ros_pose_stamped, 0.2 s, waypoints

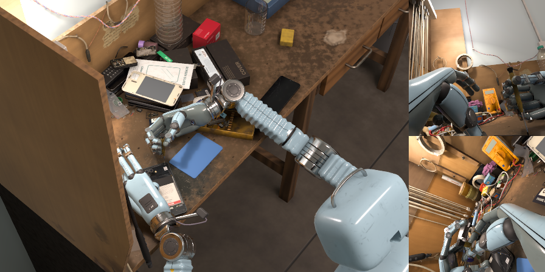R 785 -2 856, -52 84 16, 78 54 -32, 4, tips 18 76 127, 24 94 124, 7 100 128, -11 108 123, -28 111 106. L 791 80 822, 59 -54 -60, -73 -6 -68, 108, tips 15 -30 126, 25 -155 128, 6 -155 127, -9 -63 72, -21 -61 62. Camera 79 683 2145, 39 -47 -79, -77 -64 0
right_pose: {position: {x: 0.7847, y: -0.0016, z: 0.8556}, orientation: {x: -0.405, y: -0.505, z: -0.256, w: 0.718}}
right_gripper: {position: 0.0042}
right_thumb: {thumb_x: 0.0176, thumb_y: 0.0764, thumb_z: 0.1272}
right_index: {index_x: 0.0240, index_y: 0.0942, index_z: 0.1244}
right_middle: {middle_x: 0.0074, middle_y: 0.1000, middle_z: 0.1277}
right_ring: {ring_x: -0.0114, ring_y: 0.1084, ring_z: 0.1226}
right_little: {little_x: -0.0277, little_y: 0.1113, little_z: 0.1060}
left_pose: {position: {x: 0.7906, y: 0.0796, z: 0.8221}, orientation: {x: -0.574, y: 0.684, z: -0.446, w: 0.057}}
left_gripper: {position: 0.1080}
left_thumb: {thumb_x: 0.0149, thumb_y: -0.0302, thumb_z: 0.1264}
left_index: {index_x: 0.0246, index_y: -0.1552, index_z: 0.1278}
left_middle: {middle_x: 0.0062, middle_y: -0.1552, middle_z: 0.1270}
left_ring: {ring_x: -0.0093, ring_y: -0.0628, ring_z: 0.0717}
left_little: {little_x: -0.0207, little_y: -0.0610, little_z: 0.0624}

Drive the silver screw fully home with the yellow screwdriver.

right_pose: {position: {x: 0.7856, y: -0.0018, z: 0.8521}, orientation: {x: -0.412, y: -0.499, z: -0.265, w: 0.715}}
right_gripper: {position: 0.0000}
right_thumb: {thumb_x: 0.0191, thumb_y: 0.0830, thumb_z: 0.1251}
right_index: {index_x: 0.0226, index_y: 0.0861, index_z: 0.1214}
right_middle: {middle_x: 0.0081, middle_y: 0.1004, middle_z: 0.1273}
right_ring: {ring_x: -0.0113, ring_y: 0.1085, ring_z: 0.1226}
right_little: {little_x: -0.0276, little_y: 0.1106, little_z: 0.1063}
left_pose: {position: {x: 0.7912, y: 0.0794, z: 0.8207}, orientation: {x: -0.573, y: 0.684, z: -0.447, w: 0.058}}
left_thumb: {thumb_x: 0.0141, thumb_y: -0.0286, thumb_z: 0.1260}
left_ring: {ring_x: -0.0096, ring_y: -0.0630, ring_z: 0.0712}
left_little: {little_x: -0.0199, little_y: -0.0611, little_z: 0.0623}
